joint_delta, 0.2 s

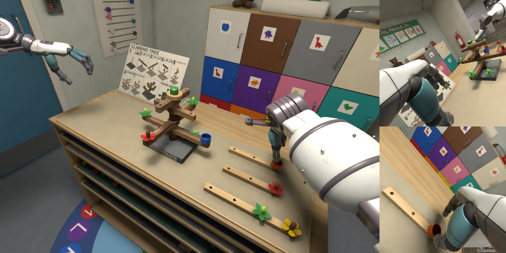R joints 132 51 -90 92 -121 74 -142, 898 -331 99, 0 -26 -97, 100 4 -1, 32, tips 21 22 153, 21 94 154, 8 54 93. L joints 131 83 -78 93 127 -54 -39, 747 488 243, 30 -29 -91, -66 62 -42, 74, tips 22 -11 153, 34 -105 155, 9 -105 155. Torso joints 271. Base. Camera 277 -255 572, 73 34 -59, 46 -88 7

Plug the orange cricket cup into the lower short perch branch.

R490505498500493489502501t500500500i500500500m500500500 L500500500500499500501500t500500500i500500500m500500500 B500500500
